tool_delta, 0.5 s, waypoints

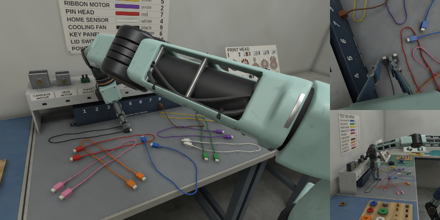R -141 435 670, 28 95 10, 32 1 -95, 26. Base. Camera 1263, 3 49 87, 100 -6 0

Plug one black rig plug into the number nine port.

R493501498500500500500 B500500500
